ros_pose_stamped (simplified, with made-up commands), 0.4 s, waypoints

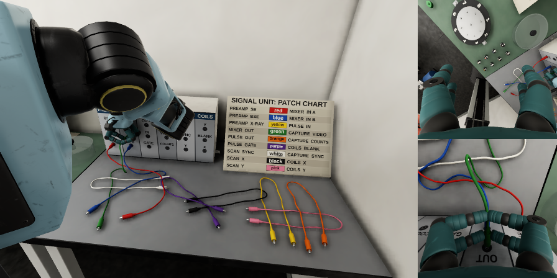R 527 -273 94, 0 0 -100, 56 83 0, 0, tips 19 -5 107, 19 6 107, -19 11 107, -19 -11 107. L 547 107 361, 0 0 -100, 29 -96 0, 112, tips 19 66 131, 19 -66 131, -19 -66 131, -19 66 131. Base. Camera -256 -198 520, 76 -44 -48, -49 -87 3
right_pose: {position: {x: 0.5274, y: -0.2733, z: 0.0943}, orientation: {x: -0.293, y: -0.956, z: 0.000, w: 0.000}}
right_gripper: {position: 0.0000}
right_thumb: {thumb_x: 0.0186, thumb_y: -0.0049, thumb_z: 0.1069}
right_index: {index_x: 0.0186, index_y: 0.0056, index_z: 0.1067}
right_middle: {middle_x: -0.0186, middle_y: 0.0109, middle_z: 0.1069}
right_ring: {ring_x: -0.0186, ring_y: -0.0109, ring_z: 0.1069}
left_pose: {position: {x: 0.5473, y: 0.1066, z: 0.3613}, orientation: {x: 0.989, y: 0.148, z: -0.002, w: 0.000}}
left_gripper: {position: 0.1117}
left_thumb: {thumb_x: 0.0186, thumb_y: 0.0661, thumb_z: 0.1310}
left_index: {index_x: 0.0186, index_y: -0.0661, index_z: 0.1310}
left_middle: {middle_x: -0.0186, middle_y: -0.0661, middle_z: 0.1310}
left_ring: {ring_x: -0.0186, ring_y: 0.0661, ring_z: 0.1310}
base: {forward: 0.0000, left: 0.0000, turn_left: 0.000}

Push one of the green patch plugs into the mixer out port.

right_pose: {position: {x: 0.5297, y: -0.2752, z: 0.0941}, orientation: {x: -0.293, y: -0.956, z: 0.000, w: 0.000}}
right_thumb: {thumb_x: 0.0186, thumb_y: 0.0040, thumb_z: 0.0996}
right_index: {index_x: 0.0186, index_y: -0.0077, index_z: 0.0949}
right_middle: {middle_x: -0.0186, middle_y: -0.0039, middle_z: 0.0951}
right_ring: {ring_x: -0.0186, ring_y: 0.0040, ring_z: 0.0951}
left_pose: {position: {x: 0.5474, y: 0.1068, z: 0.3611}, orientation: {x: 0.989, y: 0.148, z: -0.002, w: 0.000}}
